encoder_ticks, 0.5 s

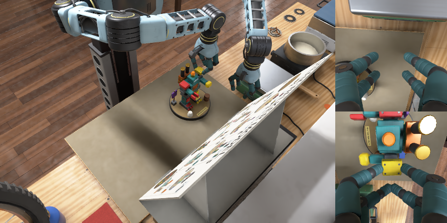R joints 107 -1 -104 85 -71 78 80, 405 91 1052, 0 0 -100, -100 -5 0, 25, tips 19 -19 130, 19 22 131, -19 5 125, -19 -5 125. L joints 99 31 -112 78 -79 75 47, 553 170 985, 0 0 -100, 100 5 0, 40, tips 19 28 131, 19 -28 131, -19 -28 131, -19 28 131. Torso joints 765. Base. Camera 853 -526 1796, -42 40 -81, 67 74 2
3269,2035,866,3017,1236,2933,2953,25,19,-19,130,19,22,131,-19,5,125,-19,-5,125,3171,2399,777,2932,1151,2899,2578,40,19,28,131,19,-28,131,-19,-28,131,-19,28,131,765,0,0,2048

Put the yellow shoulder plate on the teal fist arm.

3270,2040,865,3024,1235,2932,2954,10,19,7,119,19,-19,107,-19,-16,111,-19,16,111,3171,2399,777,2932,1151,2899,2578,40,19,28,131,19,-28,131,-19,-28,131,-19,27,131,765,0,0,2048
